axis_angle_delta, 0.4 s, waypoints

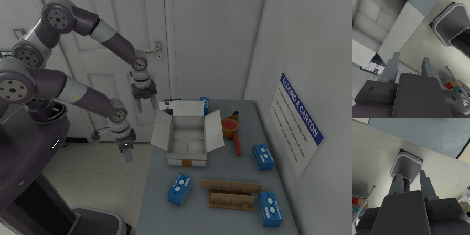R 398 129 221, -2 -1 -100, 61 -79 0, 37. L 418 340 294, 0 0 -100, -81 -59 0, 52. Base. Camera 719 -336 868, -18 73 -66, 98 21 -4

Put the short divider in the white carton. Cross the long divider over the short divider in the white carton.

right position: 1.0 2.2 -3.3; rotation: 0.16 -0.11 0.98 4.5
left position: 4.0 -4.3 -3.3; rotation: -0.01 -0.01 -1.00 34.9; gripper: 3.5
